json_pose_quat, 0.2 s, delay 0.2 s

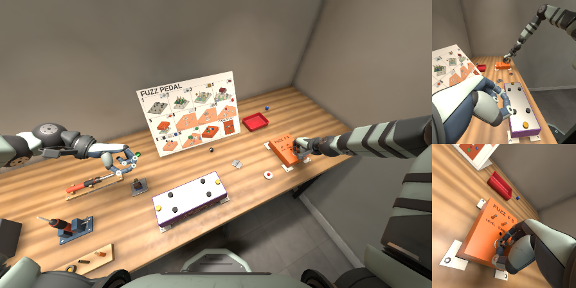R 551 -355 46, 0 0 -100, 100 9 0, 9, tips 14 25 91, 15 54 92, 5 38 60, -8 35 54. L 356 241 232, -56 -51 -66, -66 75 -1, 0, tips 14 -34 90, 16 -42 92, 5 -37 56, -8 -35 50. Base. Head 0 52. Camera 130 0 646, 62 0 -78, 0 -100 0
{"right": {"position": [0.551, -0.355, 0.046], "rotation": [0.002, 0.675, 0.738, -0.002], "gripper": 0.009, "thumb": [0.014, 0.025, 0.091], "index": [0.015, 0.054, 0.092], "middle": [0.005, 0.038, 0.060], "ring": [-0.008, 0.035, 0.054]}, "left": {"position": [0.356, 0.241, 0.232], "rotation": [0.384, 0.321, -0.853, 0.152], "gripper": 0.000, "thumb": [0.014, -0.034, 0.090], "index": [0.016, -0.042, 0.092], "middle": [0.005, -0.037, 0.056], "ring": [-0.008, -0.035, 0.050]}, "base": [0.000, 0.000, 0.000], "head": [-0.001, 0.900]}

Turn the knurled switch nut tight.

{"right": {"position": [0.551, -0.355, 0.045], "gripper": 0.014, "thumb": [0.012, 0.022, 0.090], "index": [0.017, 0.058, 0.092], "ring": [-0.008, 0.034, 0.054]}, "left": {"position": [0.356, 0.242, 0.232], "rotation": [0.384, 0.320, -0.852, 0.153], "thumb": [0.015, -0.037, 0.089], "index": [0.017, -0.039, 0.090]}, "head": [-0.002, 0.899]}
